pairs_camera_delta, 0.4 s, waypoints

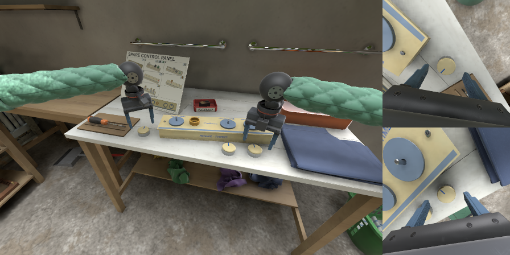R 247 51 576, 0 81 59, 82 34 -47, 82. L -217 -21 676, 0 81 59, -91 25 -34, 82. Base. Camera 439, 0 -81 -59

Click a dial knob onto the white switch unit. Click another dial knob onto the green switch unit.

R: position x=+0 y=+35 z=+25 rotation rx=+0.0 ry=-0.4 rz=-0.3 grip=-10 | L: position x=+0 y=+36 z=+26 rotation rx=+0.0 ry=+0.4 rz=+0.3 grip=-10 | base forward=+0 left=+0 turn_left=+0.0
